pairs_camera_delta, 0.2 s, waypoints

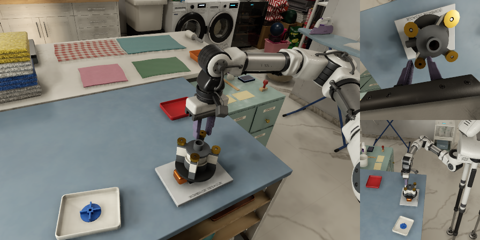R 67 37 695, -7 80 59, -87 24 -43, 33. Base. Camera 582, 7 -80 -60

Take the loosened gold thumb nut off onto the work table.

position x=+0 y=+0 z=+0 rotation rx=-2.2 ry=+24.8 rz=+18.5 | base forward=+0 left=+0 turn_left=+0.0
